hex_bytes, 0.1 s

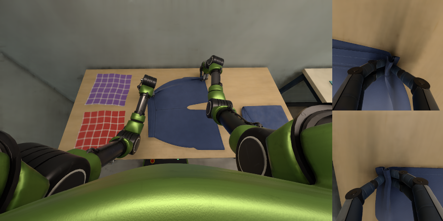R 294 773 659, 0 100 0, 21 0 -98, 12, tips 0 -16 146, 12 13 146, -12 14 146. L -113 773 506, 0 100 1, -22 -1 98, 11, tips 0 16 146, 12 -13 146, -12 -13 146. Base. Camera 1611, 0 91 42, 100 0 0

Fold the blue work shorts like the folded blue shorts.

803804803800800800FFF80080E8028007EB8008007F2802800800800800800800FFF8007EE7FA8008137FA80081A7FA800800800
